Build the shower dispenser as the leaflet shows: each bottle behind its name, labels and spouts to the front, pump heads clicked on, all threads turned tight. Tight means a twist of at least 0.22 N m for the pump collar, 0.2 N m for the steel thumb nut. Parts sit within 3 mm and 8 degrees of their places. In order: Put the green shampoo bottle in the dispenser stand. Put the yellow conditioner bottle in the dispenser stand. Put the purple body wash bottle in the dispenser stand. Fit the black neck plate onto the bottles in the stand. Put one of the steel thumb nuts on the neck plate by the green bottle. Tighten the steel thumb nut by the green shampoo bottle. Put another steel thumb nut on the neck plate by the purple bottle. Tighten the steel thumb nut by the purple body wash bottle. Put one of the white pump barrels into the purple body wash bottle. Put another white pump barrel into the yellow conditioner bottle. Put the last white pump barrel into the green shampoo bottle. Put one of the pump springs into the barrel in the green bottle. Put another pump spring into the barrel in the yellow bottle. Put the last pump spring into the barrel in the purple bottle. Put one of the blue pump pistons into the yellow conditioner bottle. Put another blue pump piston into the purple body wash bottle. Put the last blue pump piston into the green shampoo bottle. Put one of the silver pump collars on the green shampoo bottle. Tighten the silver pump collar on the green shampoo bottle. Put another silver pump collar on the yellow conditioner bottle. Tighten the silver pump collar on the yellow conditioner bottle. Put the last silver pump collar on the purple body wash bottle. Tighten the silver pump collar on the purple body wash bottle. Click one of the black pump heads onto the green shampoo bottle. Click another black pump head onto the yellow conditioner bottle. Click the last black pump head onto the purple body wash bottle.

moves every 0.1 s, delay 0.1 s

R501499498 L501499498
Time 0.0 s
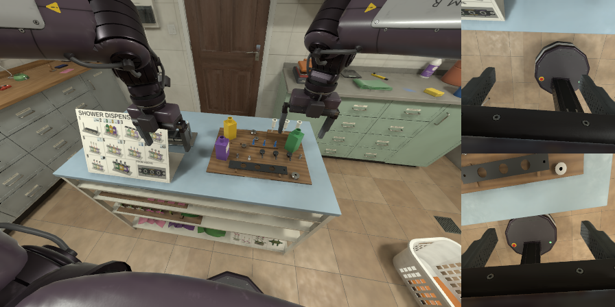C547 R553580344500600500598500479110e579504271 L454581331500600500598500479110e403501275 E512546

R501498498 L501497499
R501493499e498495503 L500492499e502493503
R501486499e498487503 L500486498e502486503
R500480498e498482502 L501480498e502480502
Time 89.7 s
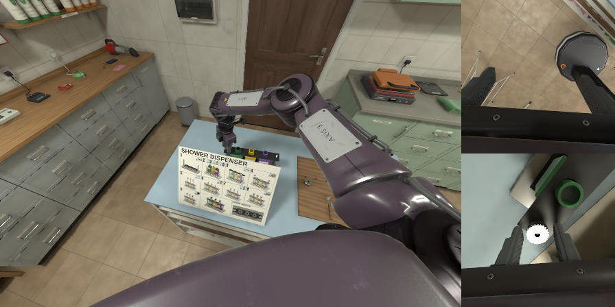C552 R494657378500600500552500415039e537553325 L364579259500600500595500530110e399500191 E483552

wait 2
R502498500
hold
R502498499
R502499499501500501461
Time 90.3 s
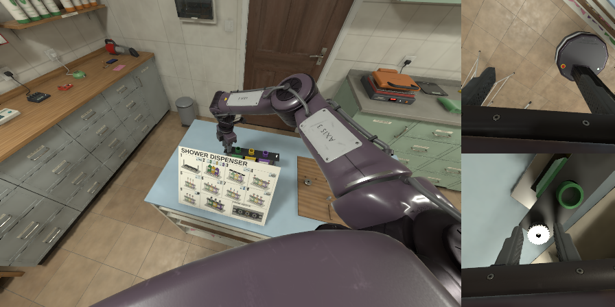C552 R494657378500600500552500415039e537552325 L364579259500600500595500530110e399500191 E483552

R502499499501501501500
hold
hold
hold
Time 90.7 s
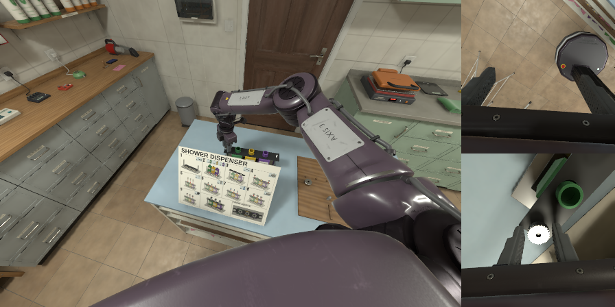C552 R495656378500600501551501414025e538552325 L364579259500600500595500530110e399500191 E483552

hold
hold
hold
R502499499500523500500
R502500499500545500500
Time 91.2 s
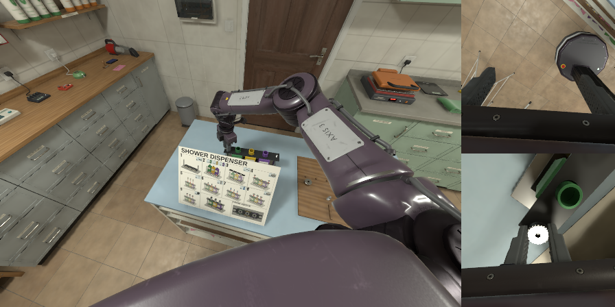C552 R495656378500600501547501412024e538552325 L364579259500600500595500530110e399500191 E483552

R502500499500552500500
R502500499500553501500
R502500499500553501500
R502500499499553500500
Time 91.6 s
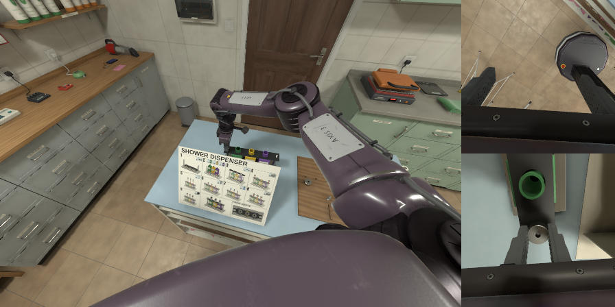C552 R495657378500600501470501405024e540557325 L364579259500600500595500530110e399500191 E483552

R502500499500553501500
R502500499500553501500
R502500498500553501500
R501500498500552501500
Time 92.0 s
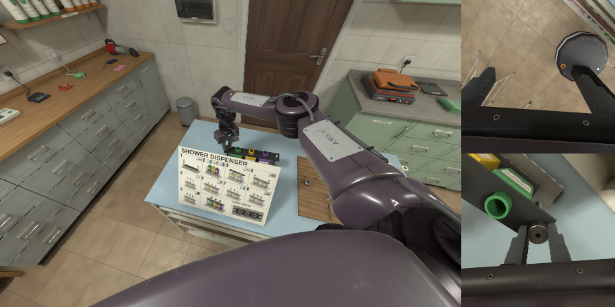C552 R495657379500600501410500457024e541562325 L364579259500600500595500530110e399500191 E483552

R501500498499552501500
R501500498500553501500e495504499
R501500498500553500500
R501500498500553501500e495502500
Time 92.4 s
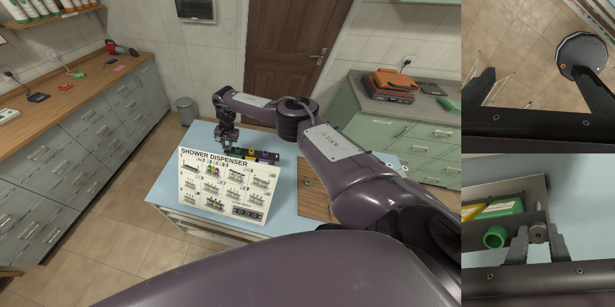C552 R495657378500600500407500536024e541565325 L364579259500600500595500530110e399500191 E483552

R501500498500552501500
R501500499500552501500e495501500
R501500499500553501500
R501500499500553501500e495501500
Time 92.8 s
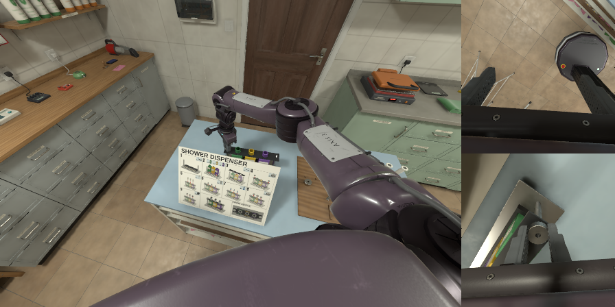C552 R495657379500600500461500592024e541565325 L364579259500600500595500530110e399500191 E483552

R501500499500553501500
R501500499500552501500e496500500
R501500499500552501500
R501500499500553501500e496501500
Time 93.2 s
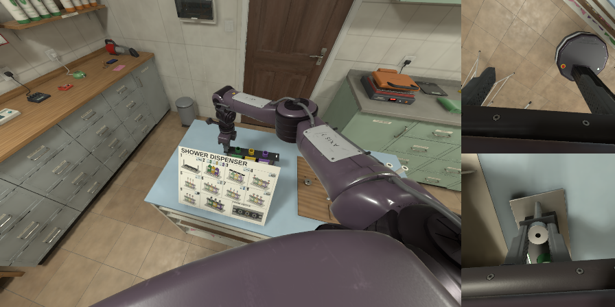C552 R495657379500600500540500592024e541565325 L364579259500600500595500530110e399500191 E483552

R501500499500553501500
R501500499500553501500e496501500
R501500499500553501500
R501500499500553501511e497503499
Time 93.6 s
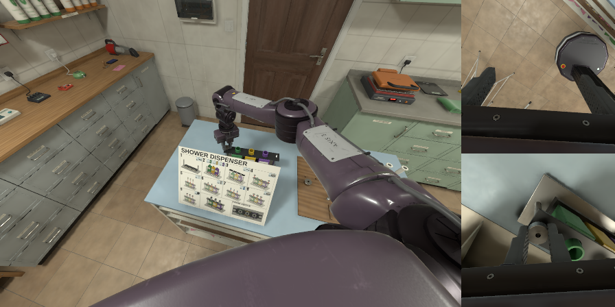C552 R495657378500600500594500534024e540566325 L364579259500600500595500530110e399500191 E483552

R501500499500553501500
R501500499500549501500
R501500499500530501500
R502500499500510500500
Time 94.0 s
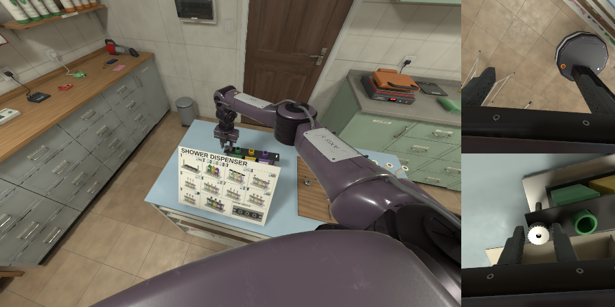C552 R494657378500600500592500462035e541568324 L364579259500600500595500530110e399500191 E483552

hold
R502498498
hold
R502499498
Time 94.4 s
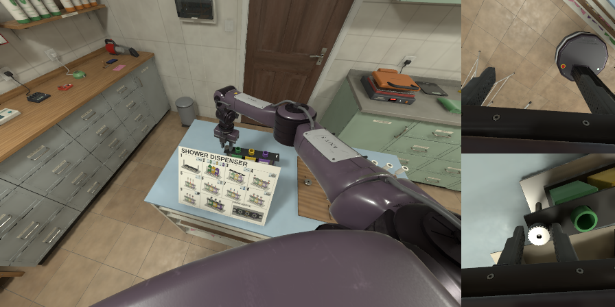C552 R495657379500600500591500458035e540568324 L364579259500600500595500530110e399500191 E483552

hold
hold
R502499498500477500500
R502499498500454500500
R502499499501446500500
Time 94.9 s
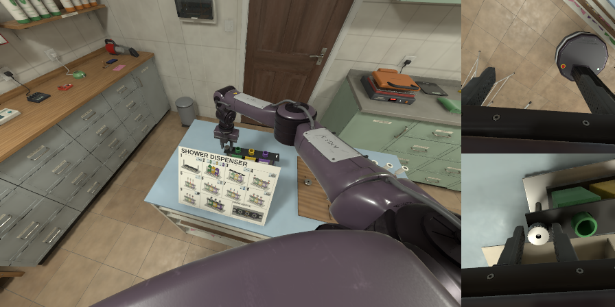C552 R495657378500600500598500481035e540568324 L364579259500600500595500530110e399500191 E483552

R501499498501445500500
R502499498500446500500e494490501
R501499498500446500500
R501499498500446500500
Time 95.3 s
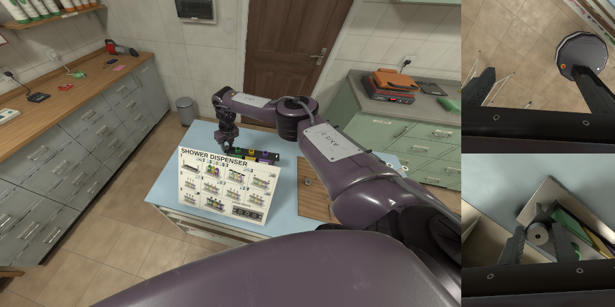C552 R495657379500600501580500560035e541564325 L364579259500600500595500530110e399500191 E483552

R502499498500445500500
R502499499500445500500
R502500499500446500500
R501499499501446500500e493489501
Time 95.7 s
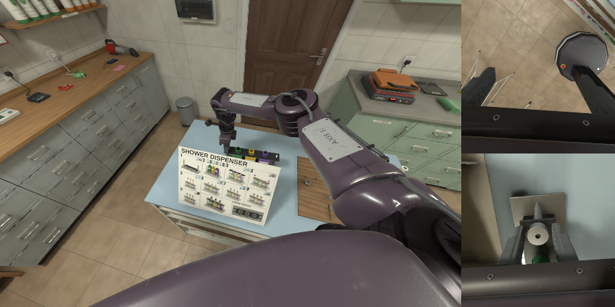C552 R495657378500600500508500600035e540560325 L364579259500600500595500530110e399500191 E483552

R502499498501445500500
R502499498500446500500
R501499499500446500500e493500499
R501499498500445500500e495503499
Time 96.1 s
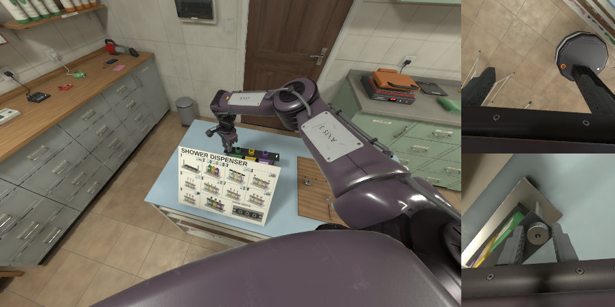C552 R494657378500600500424500565035e539555325 L364579259500600500595500530110e399500191 E483552

R502499499500446500500e496503498
R502499499501446500500e498501499
R502499499501446500500e498502499
R502499499500445500500e495504499
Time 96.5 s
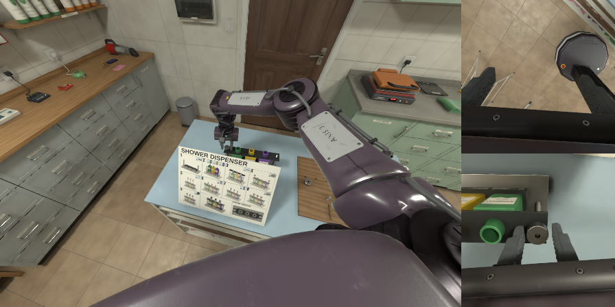C552 R495657378500600501400500498035e539555325 L364579259500600500595500530110e399500191 E483552

R502500498500445500500
R501500498500446500500e495502499
R501499499500446500500e496505498
R502499498500446500500e497503499
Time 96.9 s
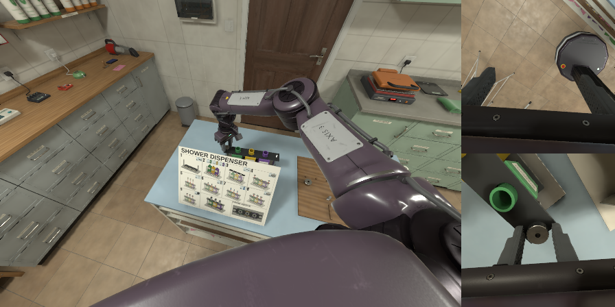C552 R495657378500600500435500424035e539555325 L364579259500600500595500530110e399500191 E483552

R502499499500445500500e496502499
R502499499500445500500e496503499 Le497498504
R502499498500446500465
R502499499501446500500
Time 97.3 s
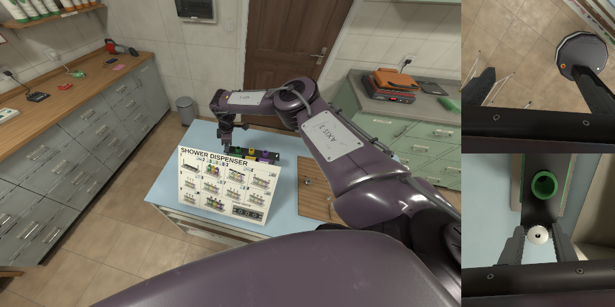C552 R495657378500600500523500403035e539554325 L364579259500600500595500530110e399500191 E483552

R501500498500449500500
R501499499500469500500
R502499499500490500500
hold
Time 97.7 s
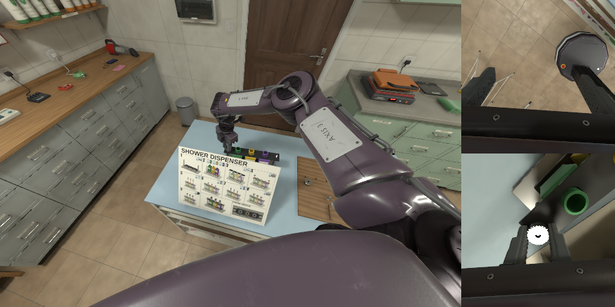C552 R495657379500600500566500425024e537551325 L364579259500600500595500530110e399500191 E483552

hold
hold
hold
R501500499500523501500
R501500499500546501500
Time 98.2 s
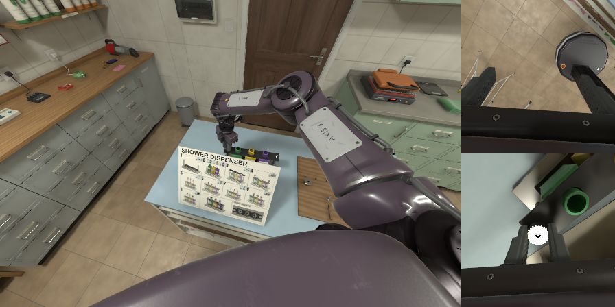C552 R495657378500600501562500422024e537551325 L364579259500600500595500530110e399500191 E483552

R501500499500553501500
R501500499500554501500
R501500499500554501500
R501500499500554501500
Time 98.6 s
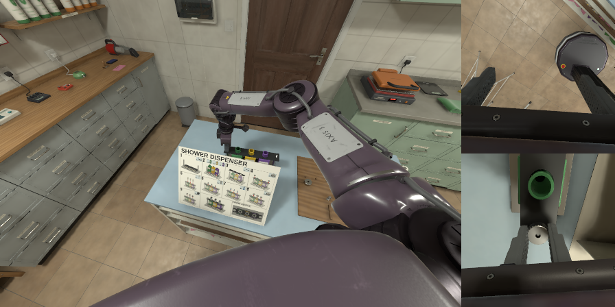C552 R495657378500600500476500403024e539557325 L364579259500600500595500530110e399500191 E483552

R501500499500554501500
R501500499500554501500
R501500499500554501500
R501500499500554501500
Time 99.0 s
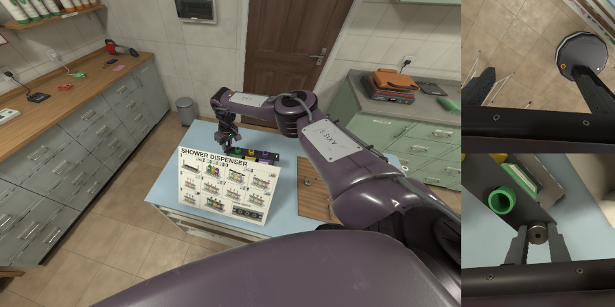C552 R495657378500600500417500444024e540561325 L364579259500600500595500530110e399500191 E483552

R501500499500554501500
R501500499500554501500
R501500499500554501500e498504498
R501500499500554501500
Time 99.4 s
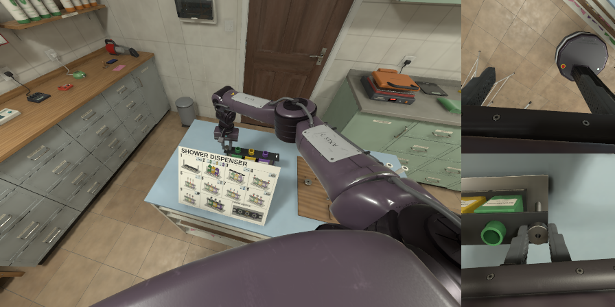C552 R495657378500600500406500534024e540565325 L364579259500600500595500530110e399500191 E483552

R501500499500554501500e497503499
R501500499500555501500
R501500499500554500500e496500498
R501500499500554500500
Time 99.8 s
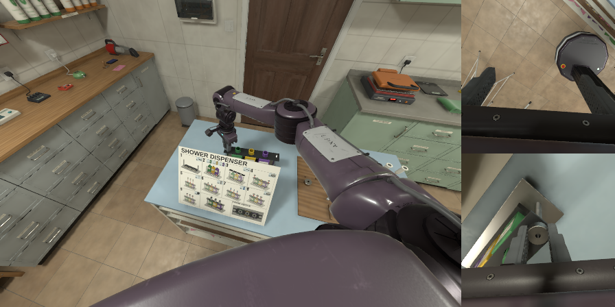C552 R495657379500600500452500588024e540566325 L364579259500600500595500530110e399500191 E483552

R501500499500554500500e496501498
R501500499501554500500
R501500499500554500500e496501498
R501500499500554501500e497499499
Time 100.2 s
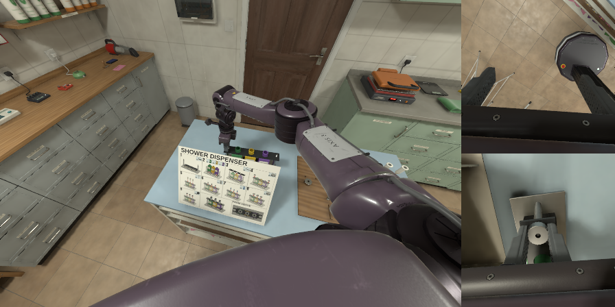C552 R495656378500600500542500591024e540566325 L364579259500600500595500530110e399500191 E483552

R501500499501554501500
R501500499500555500500e495501498
R501500499500554501500
R501500499500554501511e496501500
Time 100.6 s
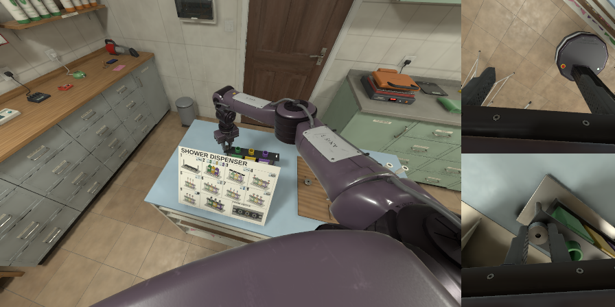C552 R495657379500600500592500539024e540566325 L364579259500600500595500530110e399500191 E483552

R501500499500554500500
R501500499500550500500
R501500499500532501500
hold
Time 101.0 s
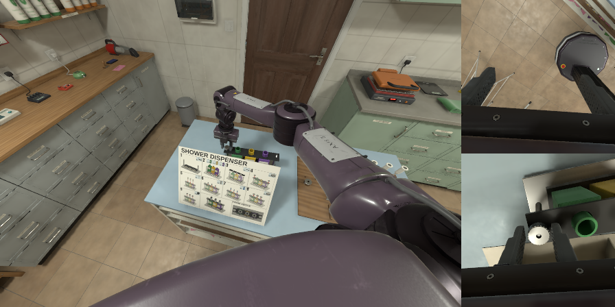C552 R494657378500600500593500463035e540568324 L364579259500600500595500530110e399500191 E483552

hold
hold
hold
hold
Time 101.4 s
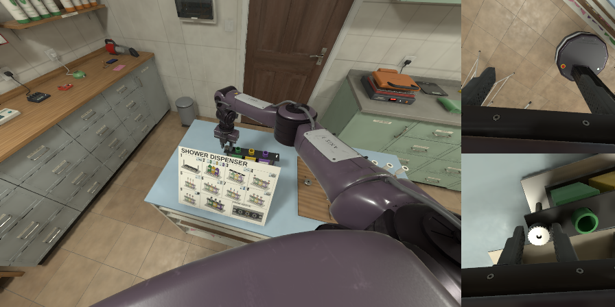C552 R495657378500600500592500462035e541568324 L364579259500600500595500530110e399500191 E483552

hold
R502499498500477500500
R502499498500454500500
R502499499501447500500
R501499498501446500500
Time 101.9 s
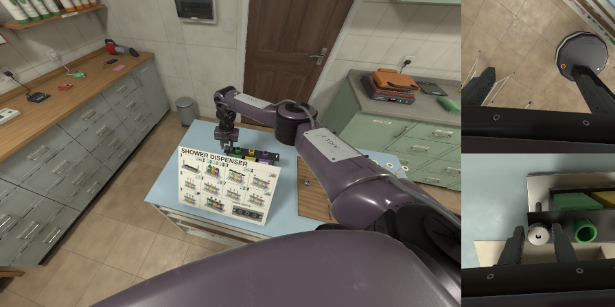C552 R495657378500600500600500506035e541567324 L364579259500600500595500530110e399500191 E483552

R502499498500446500500e492491501
R502499499500446500500
R502499498501446500500
R502499498501446500500
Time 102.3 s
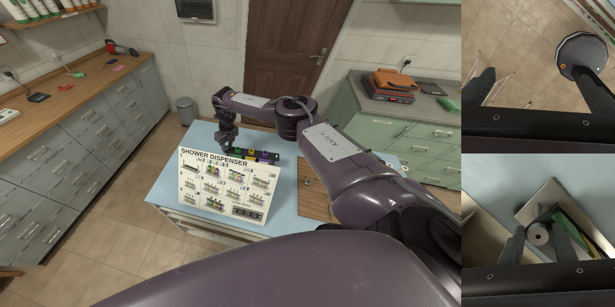C552 R495657379500600500563500578035e541563325 L364579259500600500595500530110e399500191 E483552

R502499499500446500500
R501499499500446500500e490490500
R502499499501446500500
R502499498501446500500
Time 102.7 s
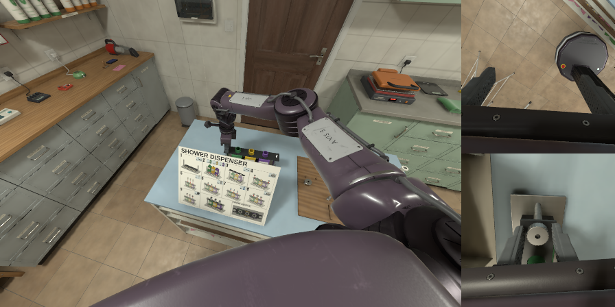C552 R494657378499600500495500600035e540559325 L364579259500600500595500530110e399500191 E483552

R502500498500446500500
R501499499500446500500e491497499
R501499498501446500500e496502500
R502499499501446500500e498504499
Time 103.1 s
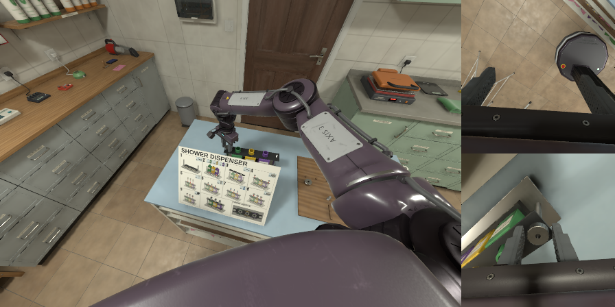C552 R495657378499600500423500564035e539555325 L364579259500600500595500530110e399500191 E483552

R503500499500446500500
R501500498500446500500e494502500
R501498498501446500500e497503500
R502499499501446500500e498503499
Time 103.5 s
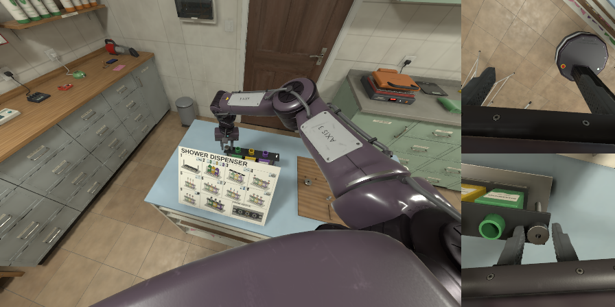C552 R494657378500600500401500486035e539555325 L364579259500600500595500530110e399500191 E483552

R502500499500446500500e495504499
R502500498500446500500e496504500
R502498499500446500500e496501498
R502499498500446500500e495501500
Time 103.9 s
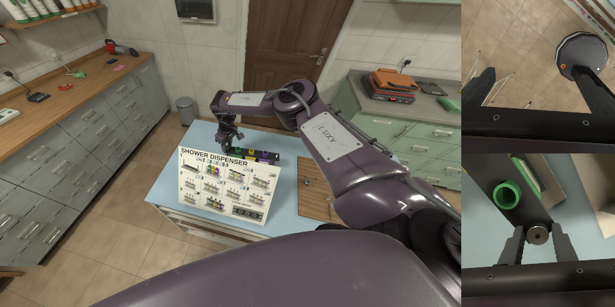C552 R495657378500600500444500417035e539555325 L364579259500600500595500530110e399500191 E483552

R501500498500446500500e495503498
R502499499501446500465
R502499499501446500500e495495499
R501499499500450500500
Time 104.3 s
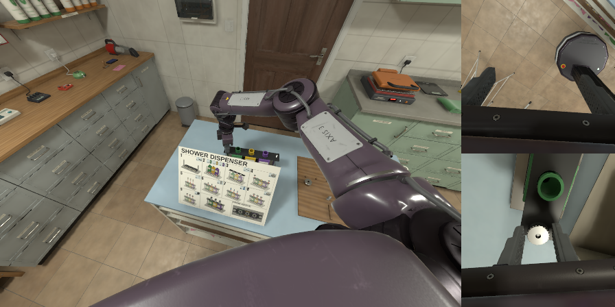C552 R495658378500600500523500403035e539554325 L364579259500600500595500530110e399500191 E483552

R501500498500469500500
R502499498500489500500
hold
R502499499
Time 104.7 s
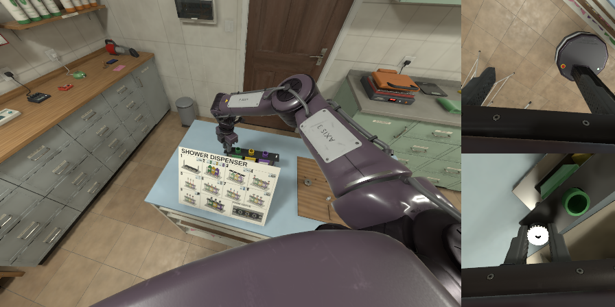C552 R495658378500600500566500425024e538553325 L364580259500600500595500530110e399501191 E483552

hold
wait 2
R502499499500523500500
R502499499500547500500
R502499499500554501500
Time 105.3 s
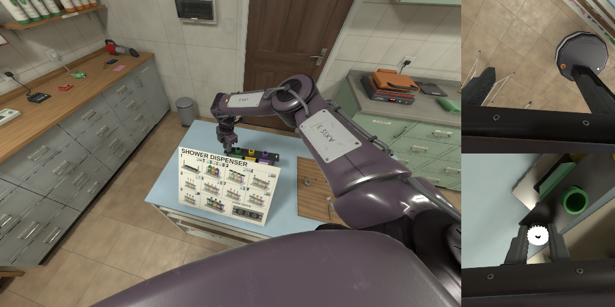C552 R495658378500600500555500416024e538554325 L364580259500600500595500530110e399501191 E483552

R502499499500554501500
R502499499500554500500
R502499499500555500500
R502499499500554501500
